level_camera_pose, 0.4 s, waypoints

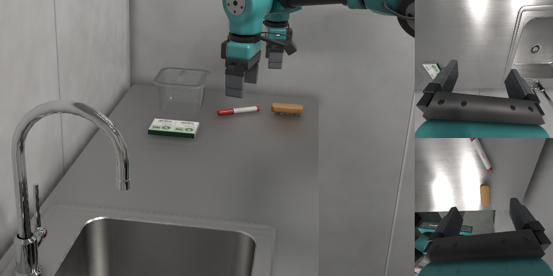R 215 603 1964, 0 100 0, 0 0 100, 94. L 93 507 1457, 0 100 0, -35 0 -94, 94. Camera 779, 1 40 92, 100 -3 0
R554651741500600500500500600094 L523627614500600500465500406094

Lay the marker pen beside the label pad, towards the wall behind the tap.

R536673744500600500464500593094
